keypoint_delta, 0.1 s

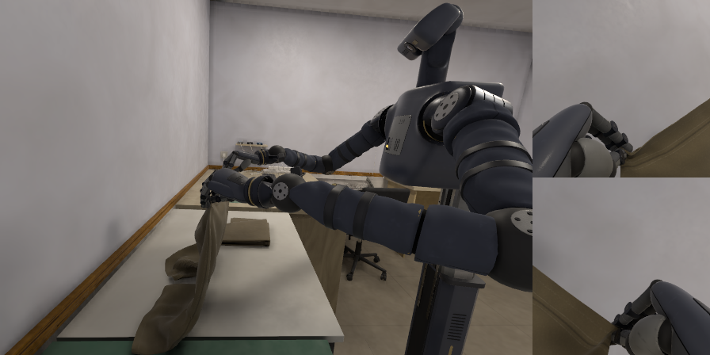R -133 180 901, -59 75 -31, -70 -66 -26, 0, tips 13 44 124, 21 53 126, 3 50 125, -12 47 122, -27 49 110. L -113 180 580, -49 70 52, 71 67 -22, 0, tips 11 -51 120, 21 -55 126, 4 -58 127, -13 -47 122, -28 -49 109. Base. Camera 532, 1 20 98, 100 -6 0

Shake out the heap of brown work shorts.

R522522500502502503501503503t506537479i498476489m502490494r500500500l500501500 L522523502502502499501503499t508478487i498522490m501514492l500500500 B500500500
